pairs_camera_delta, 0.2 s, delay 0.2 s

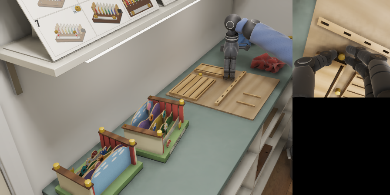R 415 -118 1562, 8 85 52, -26 52 -81, 19, tips 0 -21 177, 15 20 178, -15 20 178. Base. Camera 1595, -7 -85 -52

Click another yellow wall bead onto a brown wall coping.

position x=+0 y=+1 z=-1 rotation rx=+0.0 ry=-0.1 rz=+0.1 grip=-8 thumb thumb_x=+0 thumb_y=+4 thumb_z=+0 index index_x=+0 index_y=-4 index_z=+0 middle middle_x=+0 middle_y=-5 middle_z=+0 | base forward=+0 left=+0 turn_left=+0.0
